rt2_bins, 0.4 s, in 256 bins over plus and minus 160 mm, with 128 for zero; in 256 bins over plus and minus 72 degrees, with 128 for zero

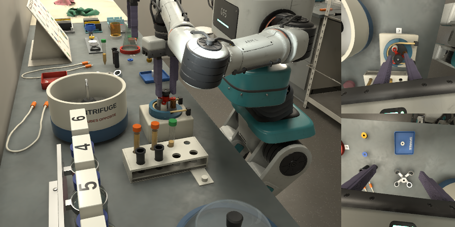R 391 -347 207, 0 0 -100, 0 100 0, 128. L 343 91 136, 0 0 -100, -96 -28 0, 35. Base. Camera 523 985 563, -19 -86 -48, -98 20 2

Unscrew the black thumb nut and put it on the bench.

0 128 128 128 128 128 128 0 128 128 128 128 128 128 225 128 128 128
